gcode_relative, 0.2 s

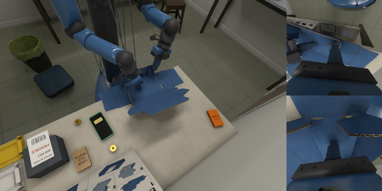R 423 -34 818, 13 26 -96, -99 1 -14, 0. L 377 96 867, 14 -34 -93, 11 94 -33, 0. Base. Camera 773 -260 1453, -40 30 -87, 51 86 6

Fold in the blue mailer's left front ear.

T2 G91 G1 X-10.1 Y-19.3 Z-6.5 A0.0 B1.9 C0.0 S1.3
